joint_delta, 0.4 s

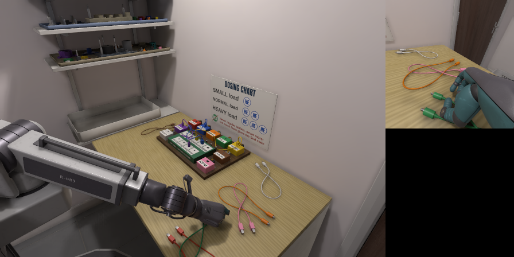R joints 52 71 26 39 -33 -7, 501 -413 22, 46 27 -85, 50 -87 0, 3, tips 18 31 104, 18 63 105, 6 36 87, -9 31 78, -18 32 70. Torso joints 702. Base. Camera 71 -756 693, 60 63 -49, 71 -70 -3

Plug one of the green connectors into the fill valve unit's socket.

R501477506521520476498t500501500i500500500m500500499r500500499l500501500
